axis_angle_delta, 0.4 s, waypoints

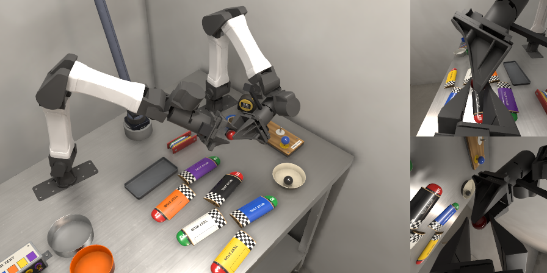R 353 129 183, 57 66 -49, -9 64 76, 43. L 358 132 185, 19 -94 -29, -93 -8 -35, 29. Camera 944 -395 942, -58 42 -70, 60 80 0

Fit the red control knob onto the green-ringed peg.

right position: 0.2 -0.1 0.0; rotation: 0.00 0.52 0.86 0.1; gripper: 3.9
left position: 0.0 0.0 0.0; gripper: 1.9
